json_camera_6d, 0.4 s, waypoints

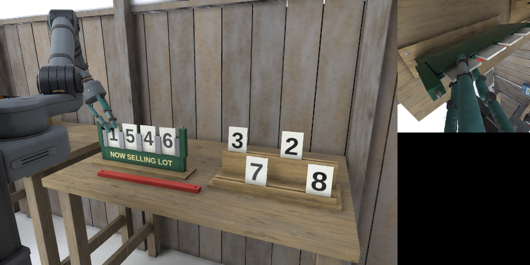R -366 -24 1189, 50 86 2, 86 -50 2, 31. Base. Camera 462, -2 -96 -27
{"arm": {"position": [-0.366, -0.024, 1.189], "rotation": [-0.032, -0.006, 0.999, 0.864, -0.503, 0.025], "gripper": 0.031}, "base": [0.000, 0.000, 0.000]}

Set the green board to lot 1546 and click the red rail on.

{"arm": {"position": [-0.361, -0.051, 1.175], "rotation": [-0.026, -0.009, 1.000, 0.865, -0.502, 0.018], "gripper": 0.084}, "base": [0.000, 0.001, 0.000]}
